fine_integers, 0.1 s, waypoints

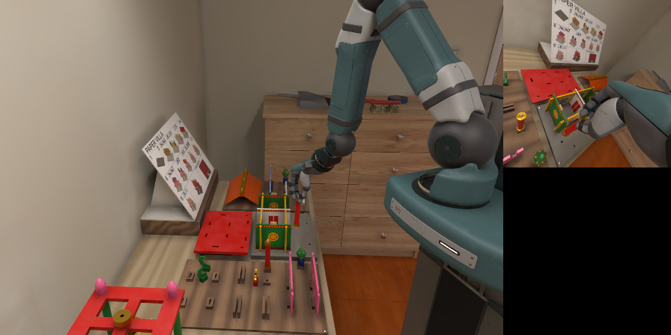R 206 -371 212, 14 3 -99, 13 -99 -1, 9, tips 15 35 123, 21 57 125, 4 61 125. Base. Camera 642 480 745, -30 -86 -42, -94 33 -1
20560,-37073,21163,-31086,-1984,-2230,912,1533,3471,12339,2080,5712,12466,425,6055,12533,0,0,0

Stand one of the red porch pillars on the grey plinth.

18806,-38000,14608,-31152,-1307,-2238,0,1632,4865,11840,2080,5007,12164,437,5238,12215,39,0,2
